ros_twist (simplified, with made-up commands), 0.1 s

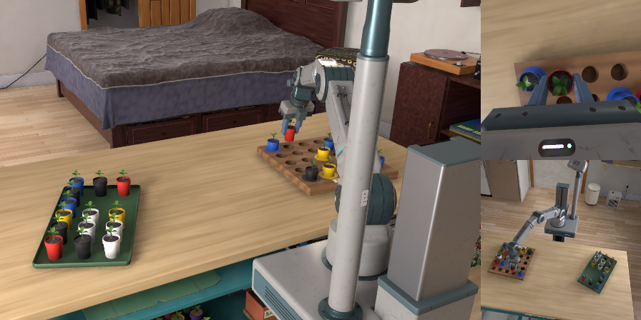R 772 -262 92, 34 -1 -94, -5 -100 -1, 41. Base. Camera -780 771 779, 81 -44 -40, -46 -89 3

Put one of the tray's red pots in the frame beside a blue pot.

twist: {linear: {x: -0.004, y: -0.008, z: -0.110}, angular: {x: 0.00, y: 0.00, z: 0.00}}
gripper: {position: 0.031}
cmd_vel: {linear: {x: 0.000, y: 0.000}, angular: {z: 0.00}}
